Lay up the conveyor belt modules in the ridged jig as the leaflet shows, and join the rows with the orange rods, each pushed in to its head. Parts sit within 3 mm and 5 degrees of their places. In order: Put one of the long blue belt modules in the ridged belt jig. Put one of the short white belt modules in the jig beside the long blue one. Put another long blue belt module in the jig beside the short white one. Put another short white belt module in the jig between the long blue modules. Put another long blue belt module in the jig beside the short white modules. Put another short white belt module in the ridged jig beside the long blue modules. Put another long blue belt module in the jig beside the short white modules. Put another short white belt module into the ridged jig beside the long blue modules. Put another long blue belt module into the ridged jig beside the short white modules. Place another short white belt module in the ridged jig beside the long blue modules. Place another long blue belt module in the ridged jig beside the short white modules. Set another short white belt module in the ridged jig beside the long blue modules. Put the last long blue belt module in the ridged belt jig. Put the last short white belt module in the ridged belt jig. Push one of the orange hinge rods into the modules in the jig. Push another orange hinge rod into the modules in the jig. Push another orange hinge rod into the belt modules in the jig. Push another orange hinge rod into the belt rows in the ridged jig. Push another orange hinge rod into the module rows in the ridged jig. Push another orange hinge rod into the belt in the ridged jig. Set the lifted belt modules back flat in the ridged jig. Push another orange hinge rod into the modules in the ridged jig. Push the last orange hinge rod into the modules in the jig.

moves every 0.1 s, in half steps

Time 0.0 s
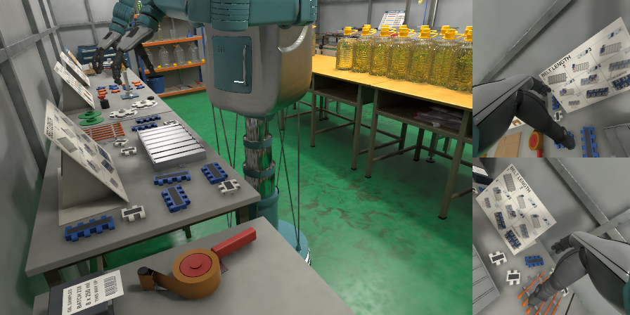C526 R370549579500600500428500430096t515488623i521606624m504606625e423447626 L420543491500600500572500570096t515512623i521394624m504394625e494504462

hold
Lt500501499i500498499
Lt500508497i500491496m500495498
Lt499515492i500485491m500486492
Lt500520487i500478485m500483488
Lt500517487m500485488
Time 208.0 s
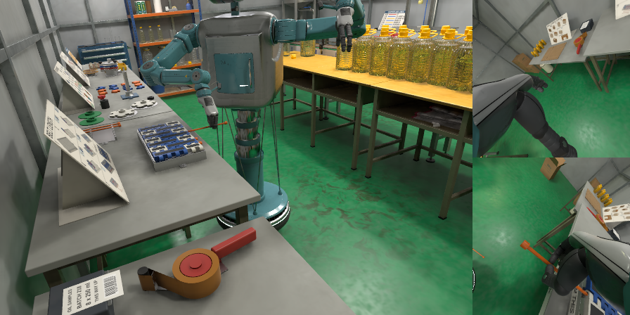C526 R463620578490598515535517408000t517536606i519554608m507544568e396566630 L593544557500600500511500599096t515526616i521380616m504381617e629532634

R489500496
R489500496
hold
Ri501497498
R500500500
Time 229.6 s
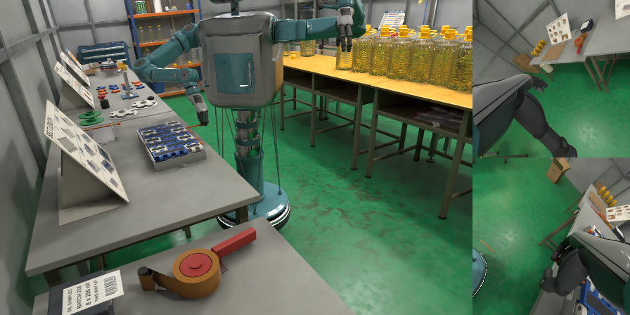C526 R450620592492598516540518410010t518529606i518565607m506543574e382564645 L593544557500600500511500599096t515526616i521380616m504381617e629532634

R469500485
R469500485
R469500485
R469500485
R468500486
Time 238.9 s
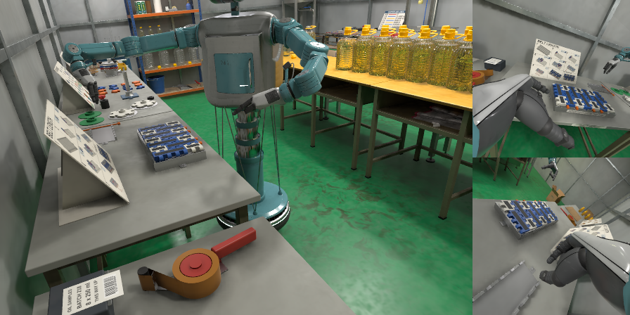C526 R337583593500600500563500422010t515529624i515565626m507543574e369538658 L503583517447553566578500563072t515512623i515394624m506456574e570551566

hold
R500502500
R499510498e499520498 L499510498e496524502
R499526498e498546496 L499528498e494556502
R499546498e497566497 L499546498502500499500e494578502
R499554498502500499500e497574497 L499554498e494582502
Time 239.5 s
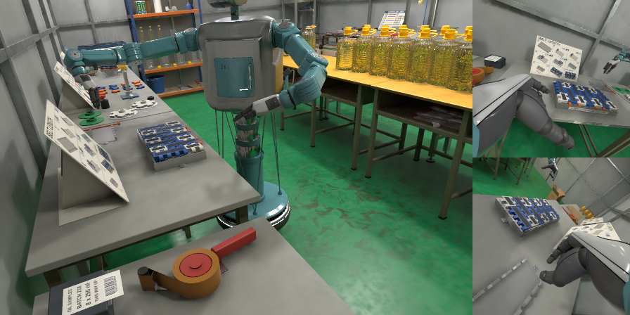C526 R337591593500600500563500422010t515529624i515565626m507543574e369546657 L503590516447553566578499563072t515512623i515394624m506456574e569561566

R500554500e497574499 L500556500e494582501
R500546500e496568502 L500548500e498574501
R500542500e496564502 L500540500e500568500
R500540500e496564500 L500538500e498570501
R501532502e496562500 L501530502e497570499
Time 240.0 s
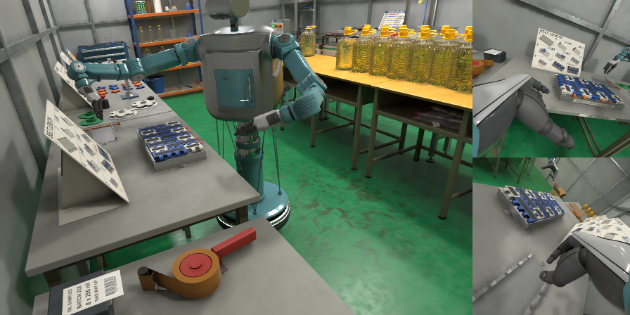C526 R337602593501600500563500422010t515529624i515565626m507543574e368565657 L503601516447553566578499563072t515512623i515394624m506456574e568581566

R501516502498500501500e499548498 L501514502e494552501
R501502502e501522497 Le494524501
hold
hold
L498502501500500500500
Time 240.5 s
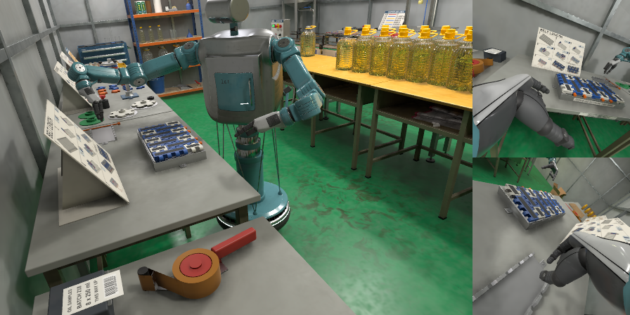C526 R337603593500600499563499422010t515529624i515565626m507543574e368571657 L503603516447553566578500563072t515512623i515394624m506456574e567588567

hold
R500500500
hold
B501499499
B507498491
B519494475
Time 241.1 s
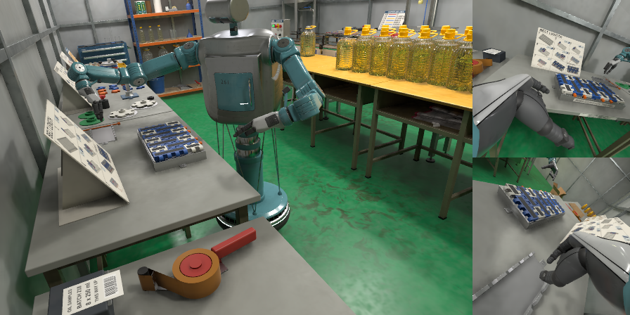C526 R336603594500600499562499422010t515529624i515565626m507543574e367571657 L501602516447553566578500562072t515512623i515394624m506456574e566588565

B532490458
L494504496 B541487446
B543486442
B540487446
B532489457
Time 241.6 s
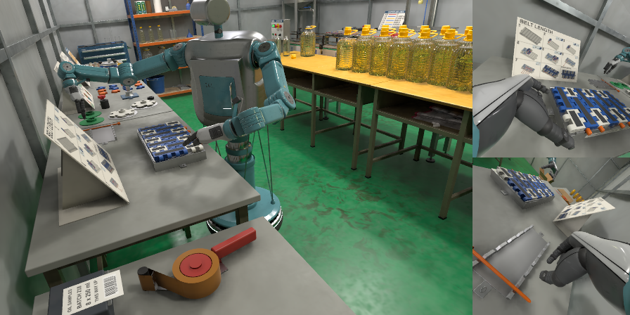C526 R309604611500600499546499411010t515529624i515565626m507543574e352571668 L456603503461553576589499546072t515512623i515394624m506456574e529588539

B520493473
hold
hold
hold
hold
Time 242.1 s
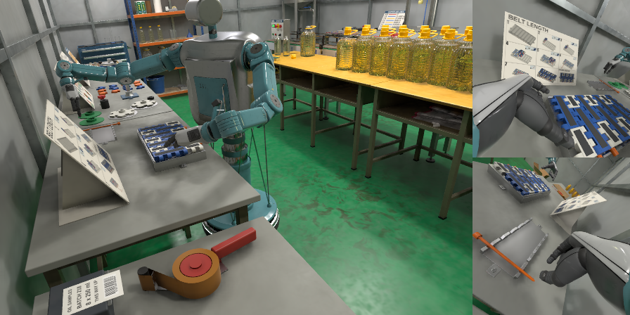C526 R304603616500600499542499409010t515529624i515565626m507543574e349571671 L445603501465553577591500542072t515512623i515394624m506456574e520588534

hold
hold
hold
hold
hold
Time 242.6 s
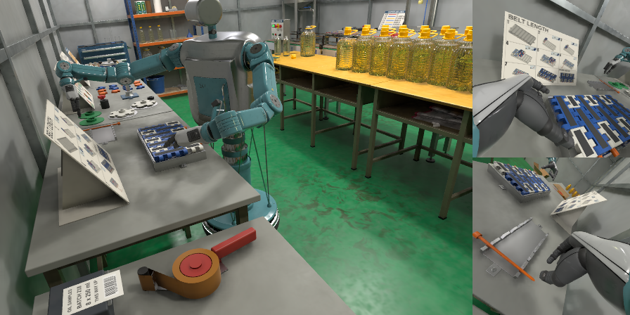C526 R303604616500600499542499409010t515529624i515565626m507543574e349571671 L445603501465553577591500542072t515512623i515394624m506456574e520588534

hold
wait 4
R500502500 L500502500
R500514500 L500510500
R501528502 L498520501
R502540504 L498526501
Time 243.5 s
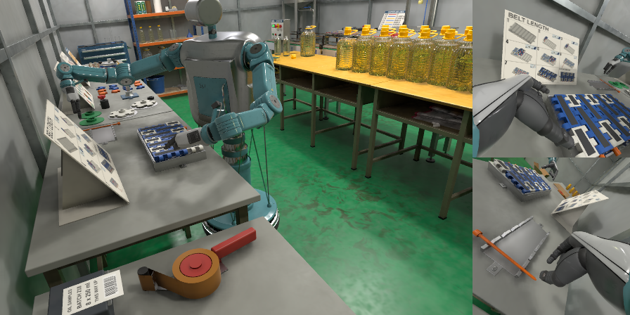C526 R303606616500600499542499409010t515529624i515565626m507543574e349572671 L444605501465553577591500542072t515512623i515394624m506456574e519589534

R500544504 L498528501
R501536502500502500500 L500522500
R500526500 L500514500
R501516502
L498504501
